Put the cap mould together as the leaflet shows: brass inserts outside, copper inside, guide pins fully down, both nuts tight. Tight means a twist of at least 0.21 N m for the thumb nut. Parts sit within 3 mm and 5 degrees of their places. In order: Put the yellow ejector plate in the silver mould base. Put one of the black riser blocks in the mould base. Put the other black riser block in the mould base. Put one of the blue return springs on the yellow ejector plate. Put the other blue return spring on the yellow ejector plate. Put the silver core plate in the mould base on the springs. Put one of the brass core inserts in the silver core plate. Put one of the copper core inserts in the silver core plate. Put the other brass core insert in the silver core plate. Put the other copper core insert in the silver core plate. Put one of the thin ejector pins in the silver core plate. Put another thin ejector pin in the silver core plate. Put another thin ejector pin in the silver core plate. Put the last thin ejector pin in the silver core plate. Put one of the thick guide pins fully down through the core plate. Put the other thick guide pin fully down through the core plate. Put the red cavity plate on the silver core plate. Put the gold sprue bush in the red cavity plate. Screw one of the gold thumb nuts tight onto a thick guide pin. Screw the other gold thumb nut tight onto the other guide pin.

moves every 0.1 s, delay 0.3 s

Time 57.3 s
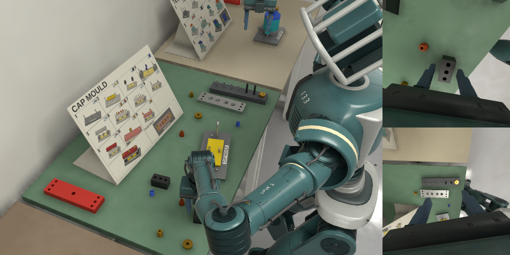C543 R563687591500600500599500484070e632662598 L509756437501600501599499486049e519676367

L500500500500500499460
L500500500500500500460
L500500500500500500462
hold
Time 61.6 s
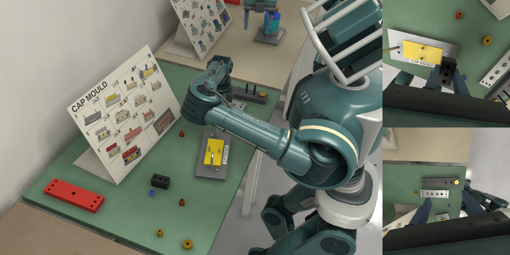C543 R563687591500600500599500484070e632662598 L526735518502600500515500599029e507661448

L500523500e500510504
L500520500e501507505
L500516500
L500511500
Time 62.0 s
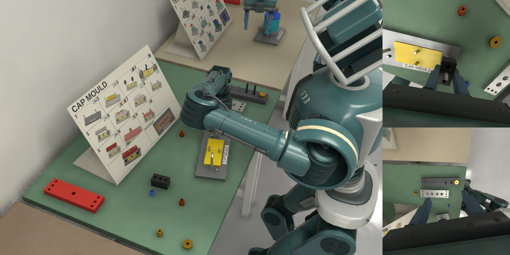C543 R563687591500600500599500484070e632662598 L526745518502600500515500599029e506666449

L500509500
hold
L500501500
hold
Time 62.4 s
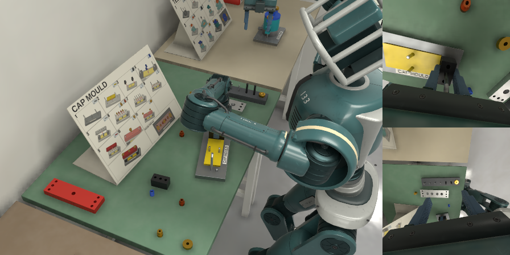C543 R563687591500600500599500484070e632662598 L526753518502600500515500599029e506669451

hold
L500502500500500500513
hold
hold
hold
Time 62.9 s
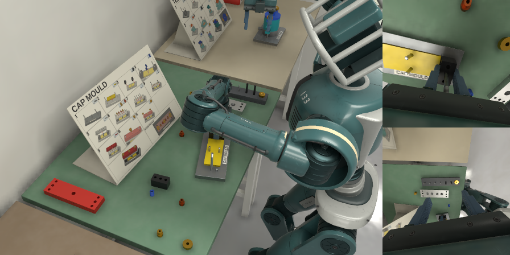C543 R563687591500600500599500484070e632662598 L526753518502600500515500599030e506670451

L500499500
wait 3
L499488500
L498474499500500500508
L496460496
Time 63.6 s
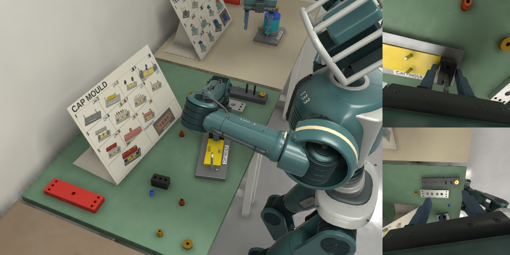C543 R563687591500600500599500484070e632662598 L526754518502600500515500599042e506670451

L494456493
L491462490500501500500e499478484
L487475486
L479491477500502500500
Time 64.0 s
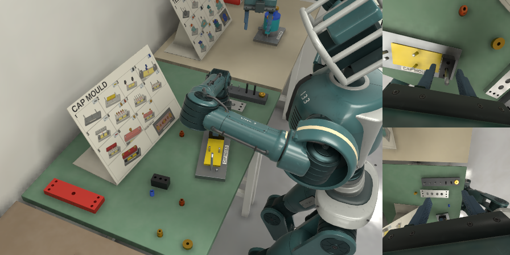C543 R563687591500600500599500484070e632662598 L525744517502600500515500599050e506665449

L471502469500503500500
L466510463500503500500
L464512461499503500500e492507460
L464513461499504500500e495506462
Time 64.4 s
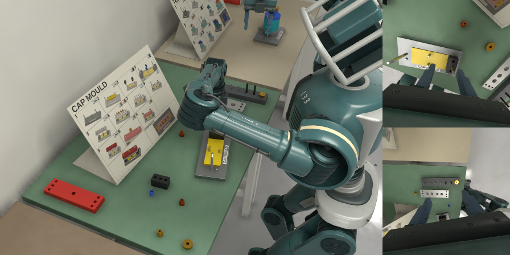C543 R563687592500600500599500484070e632662598 L519733511501600501517499599050e504659440

L464514461500504500500e497507463
L463515460500503500500e498510464
L463514460500503500500e500509465
L463513460500503500500
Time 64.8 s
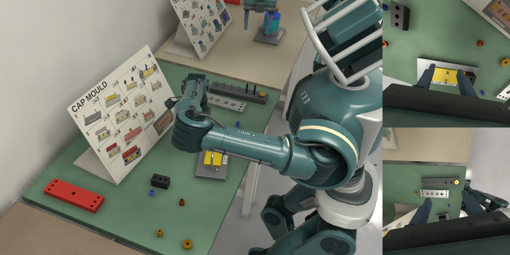C543 R563687591500600500599500484070e632662598 L505737496502600500522499598050e501662424

L464513461500504501500
L467512464
L472510469499503500500
L483506481
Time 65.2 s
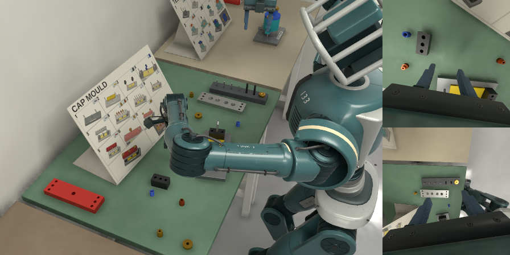C543 R563687591500600500599500484070e632662598 L489743479502600501527498596050e500666408

L494503493
hold
hold
hold
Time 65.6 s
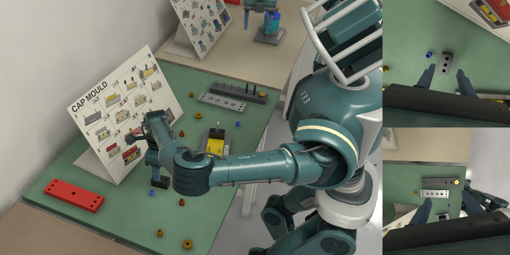C543 R563687591500600500599500484070e632662598 L478748467502600501531499595050e501670400

hold
L500499501
L501499501
hold
hold
